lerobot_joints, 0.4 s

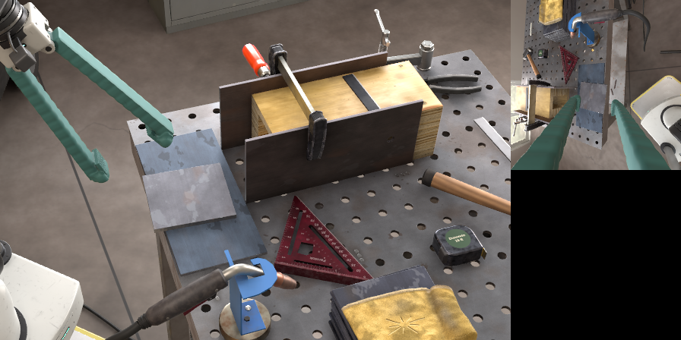R joints -8 -28 113 15 72 56, 419 151 146, 35 30 -89, -68 -57 -46, 100. Torso joints 143. Camera 1058 -678 1123, -31 64 -71, 90 44 0
{"j1.pos": -7.7, "j2.pos": -28.0, "j3.pos": 113.2, "j4.pos": 15.0, "j5.pos": 71.7, "j6.pos": 55.8, "grip.pos": 52, "t1.pos": 143.1}

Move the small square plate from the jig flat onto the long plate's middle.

{"done": true}
